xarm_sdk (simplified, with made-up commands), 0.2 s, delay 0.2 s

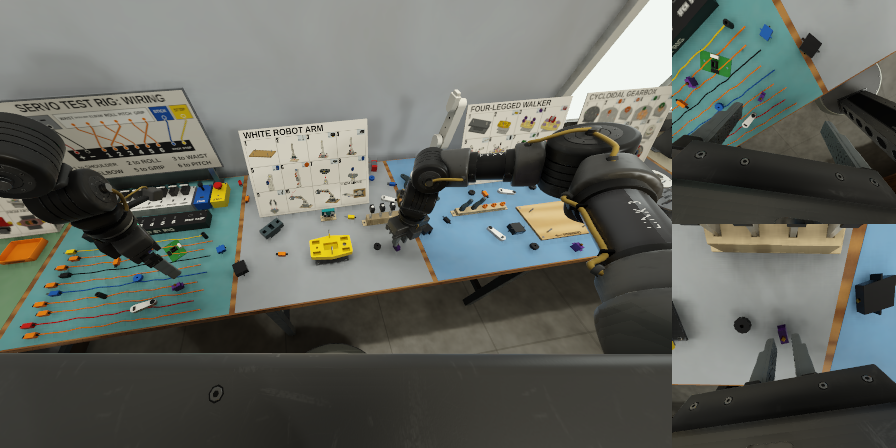R 495 -205 853, 0 0 -100, 39 -92 0, 22. L 355 405 1009, 0 0 -100, -62 -78 0, 110. Base. Head 0 55. Camera 122 0 1476, 57 0 -82, 0 -100 0
right.set_servo_cartesian([494.7, -205.0, 852.6, -179.8, 0.1, 23.0])
right.set_gripper_position(171)
left.set_servo_cartesian([354.8, 405.4, 1009.3, 180.0, 0.2, -38.5])
left.set_gripper_position(850)
base.move(0.0, 0.0, 0.0)
head.move(0.1, 54.9)

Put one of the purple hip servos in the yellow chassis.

right.set_servo_cartesian([494.2, -204.1, 837.0, -179.8, 0.1, 23.0])
left.set_servo_cartesian([354.8, 405.4, 1009.2, 180.0, 0.2, -38.5])
